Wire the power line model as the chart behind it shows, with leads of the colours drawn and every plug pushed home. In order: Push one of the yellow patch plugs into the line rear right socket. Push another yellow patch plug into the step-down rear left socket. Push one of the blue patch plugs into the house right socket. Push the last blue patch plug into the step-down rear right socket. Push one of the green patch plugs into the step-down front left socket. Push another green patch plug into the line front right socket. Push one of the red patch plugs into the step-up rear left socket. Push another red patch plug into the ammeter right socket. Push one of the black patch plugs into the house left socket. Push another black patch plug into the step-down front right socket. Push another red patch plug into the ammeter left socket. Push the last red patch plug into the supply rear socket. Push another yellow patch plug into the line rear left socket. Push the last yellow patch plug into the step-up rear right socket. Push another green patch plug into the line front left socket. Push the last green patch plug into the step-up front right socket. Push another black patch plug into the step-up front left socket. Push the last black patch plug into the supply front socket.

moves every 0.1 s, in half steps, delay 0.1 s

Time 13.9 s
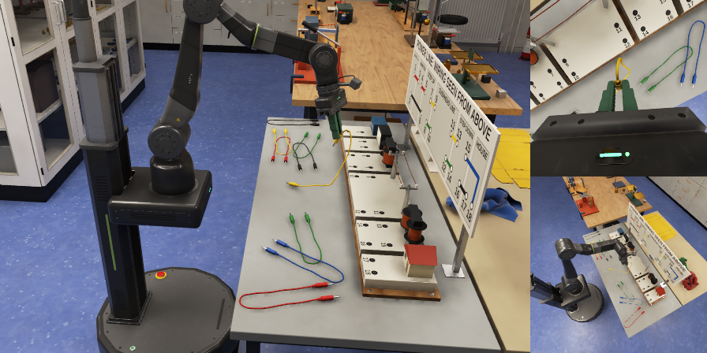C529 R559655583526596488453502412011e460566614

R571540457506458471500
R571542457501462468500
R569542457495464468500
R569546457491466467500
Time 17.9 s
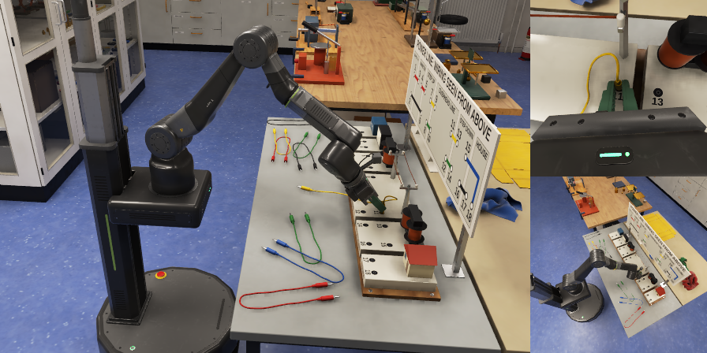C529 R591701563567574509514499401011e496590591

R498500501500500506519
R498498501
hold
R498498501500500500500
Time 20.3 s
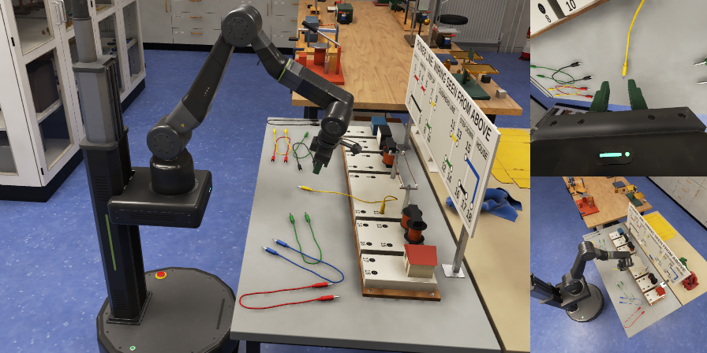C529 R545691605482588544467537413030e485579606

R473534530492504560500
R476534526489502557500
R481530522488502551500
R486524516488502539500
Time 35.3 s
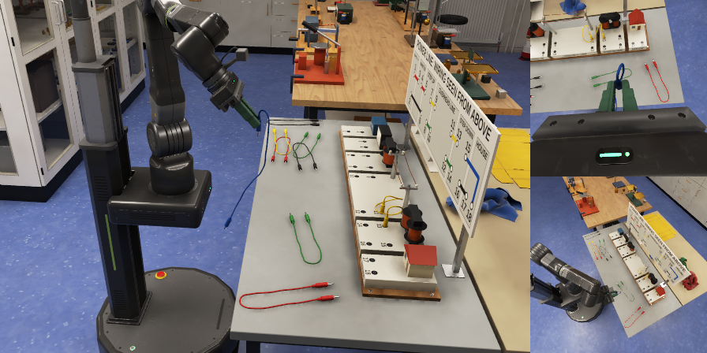C529 R499624532565576497493502400011e425561620

R560578470510498507500
R580574460507498504500
R596570452502496501500
R604566449
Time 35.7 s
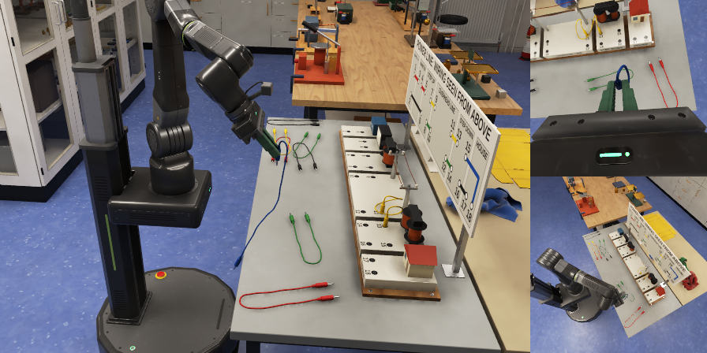C529 R516642523561579503494509401011e439563599

R608562448498498499500
R608560448495498497500
R608562448495498495500
R608562448494500493500
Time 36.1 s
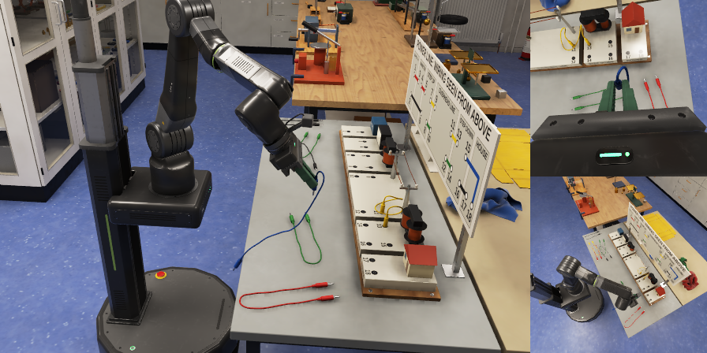C529 R539656511562579503497507400011e457571582

R608562448492502494500
R608560448490502493500
R605562451490502493500
R588572458492504494500
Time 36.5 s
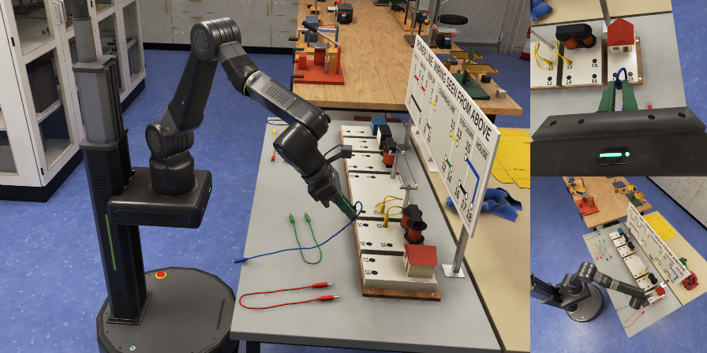C529 R562670500565576499496502400011e474584569

R567580466
R540574480499504498500
R518564491500504500500
R503550497
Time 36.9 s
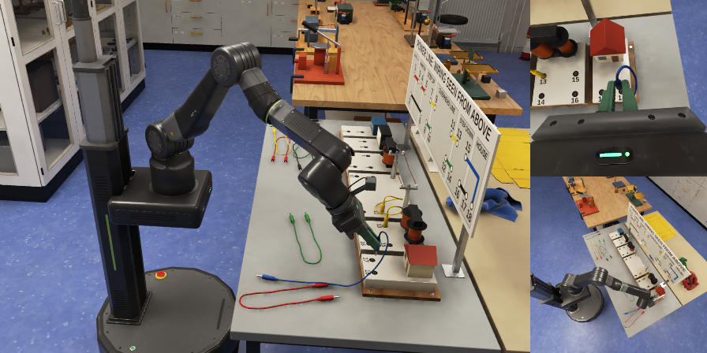C529 R572686495565576496494501400011e483594563

R498542501
R496524501
hold
hold
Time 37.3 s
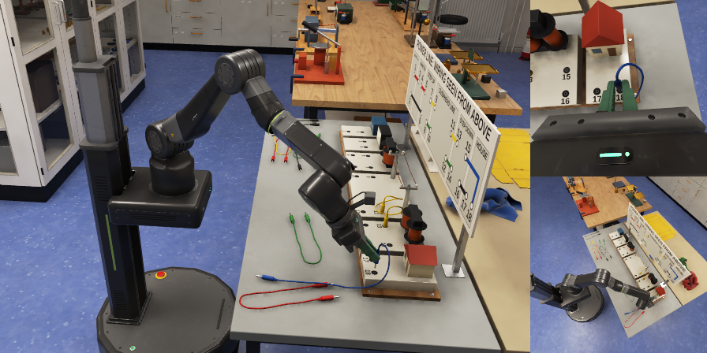C529 R572693495565576496493500400011e486598561

R499498502
hold
hold
hold
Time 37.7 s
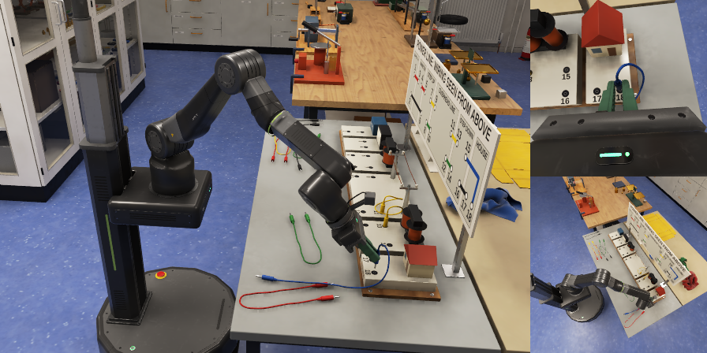C529 R572693495565576496493500400011e486598560

hold
R498504501
R500510500
R501512502
R499510502
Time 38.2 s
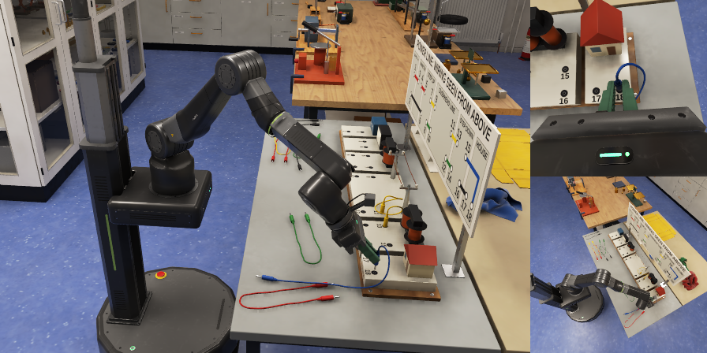C529 R572695495565576496493500400011e486598560

R497508503
R499508502
R499508502
R499508502
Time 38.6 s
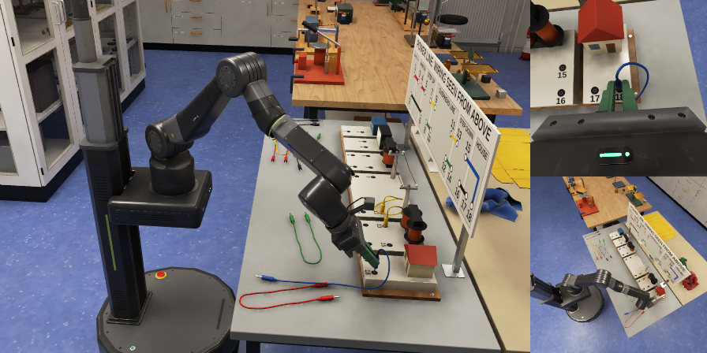C529 R572697495565576496493500400011e487599559

R499510502
R499514502
R499518502501500502500
R501520502
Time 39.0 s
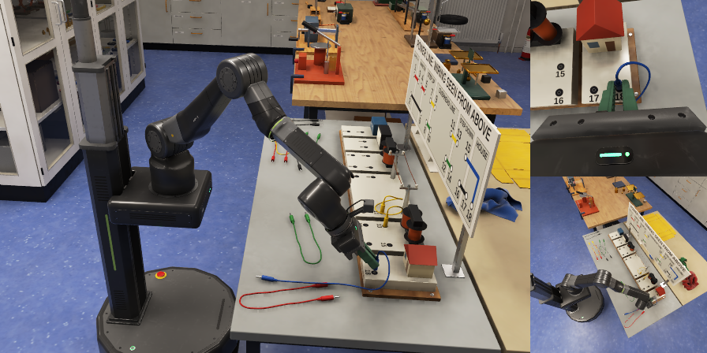C529 R572699495566575496493500400011e488601559

R499520502
R499526502499500502500
hold
R499516502
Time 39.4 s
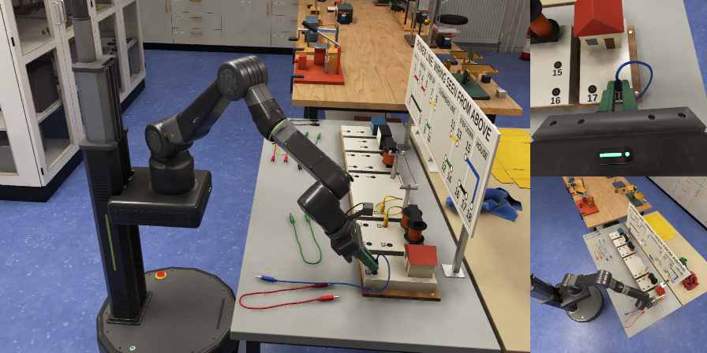C529 R572701495566575495493499400011e488601558

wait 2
R499506502
R499498502501500504519
hold
R499496502
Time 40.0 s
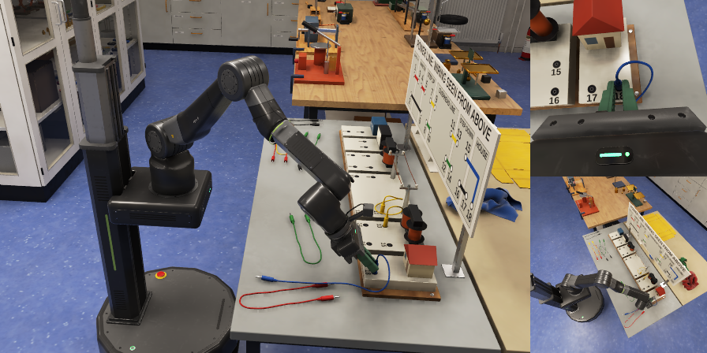C529 R572701495565576495493500400011e488601558

hold
hold
hold
R497494503
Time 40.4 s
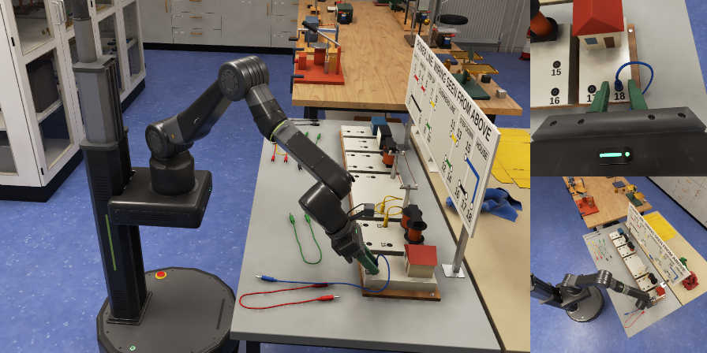C529 R572701495565576495493500400030e488601559

R490478503
R480458502
R463434502
R447418505
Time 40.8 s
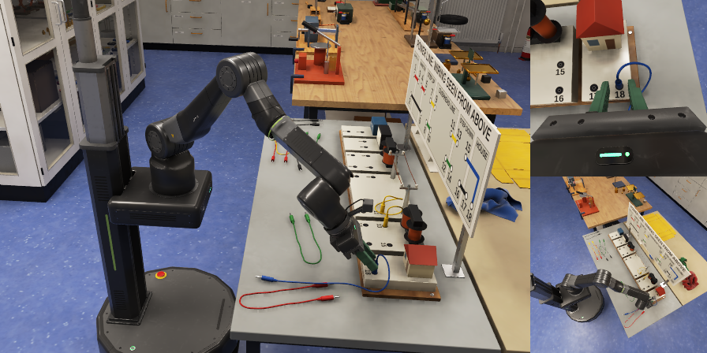C529 R569695495565576495493500400030e484596561

R427410506501500504500
R410412507503498512500
R391430506507496525500
R379452507513496538500
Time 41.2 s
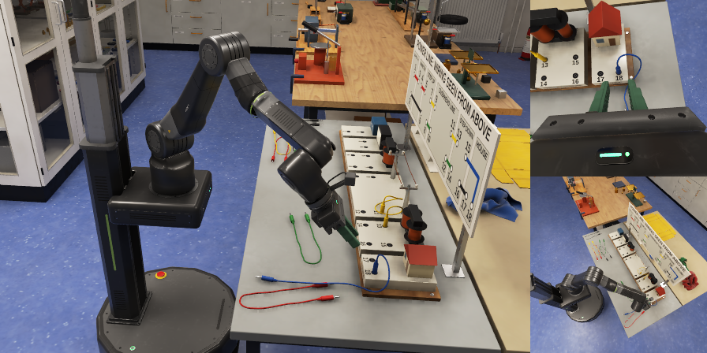C529 R553677496561580497494501400030e471584567

R377478506516498549500
R383502506516500556500
R402526505516502558500
R418542505517504560500
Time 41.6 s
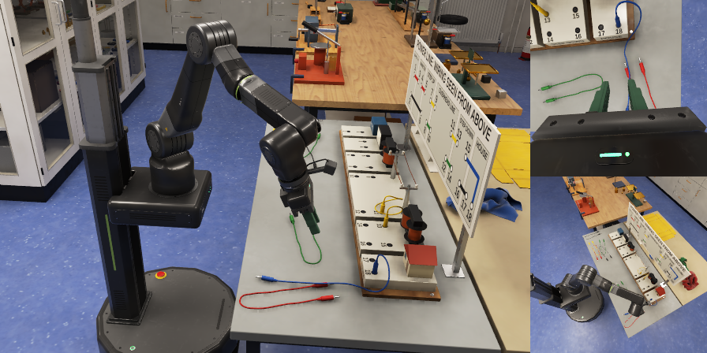C529 R531673497534594506493509401030e468582568

R435550504515504560500
R447552505511504561500
R455554504509504562500
R462554505507504560500
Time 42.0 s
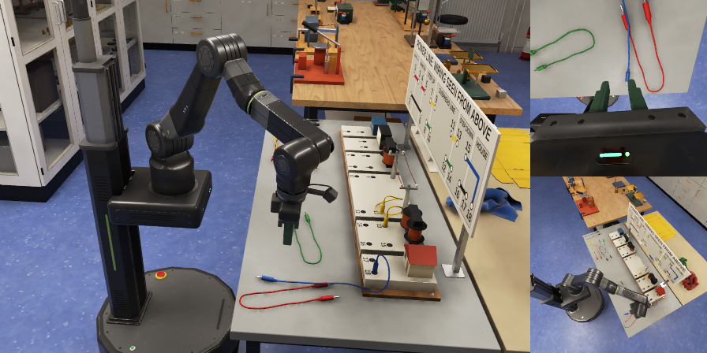C529 R516683497493598516485515402030e476590562

R466554504505504561500
R470550504502504560500
R476546503499504556500
R478540504497504549500
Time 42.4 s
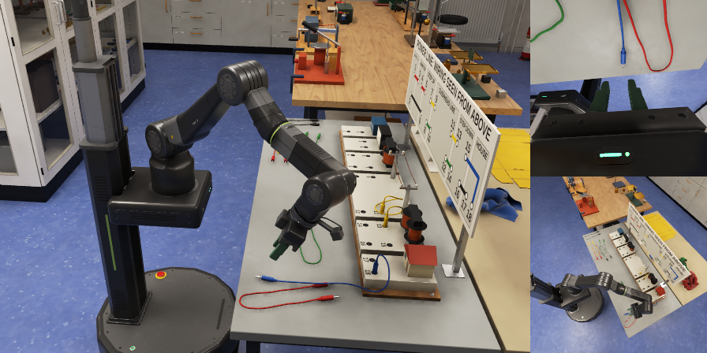C529 R508695498448583521475509404030e492610554

R485530504496504538500
R488520503498502528500
R492510502498502515500
hold
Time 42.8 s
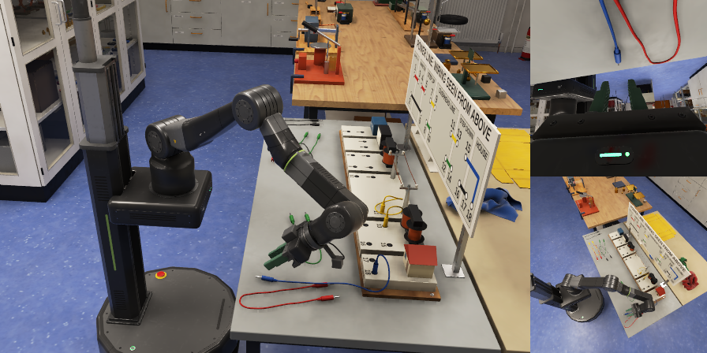C529 R506701498430568521472501404030e498619551

hold
hold
R501524502
R501546502500498500500
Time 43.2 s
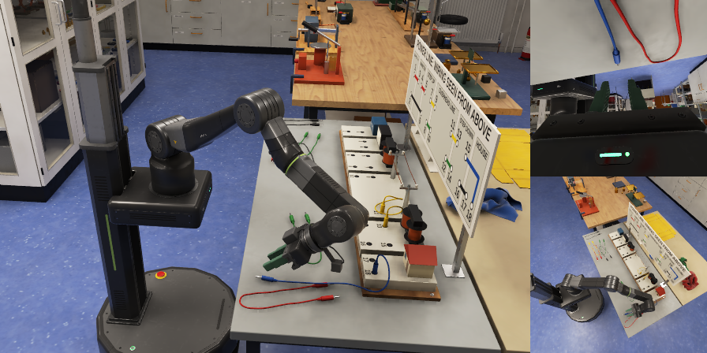C529 R506702498429567522471500404030e498620551

R501552502
R501540502
R498530501
R498520501
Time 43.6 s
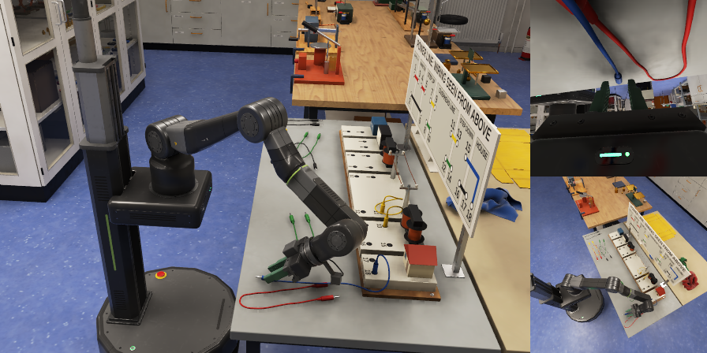C529 R506712498428567521472500404030e500626550

hold
hold
R499500502499500498470
hold
hold
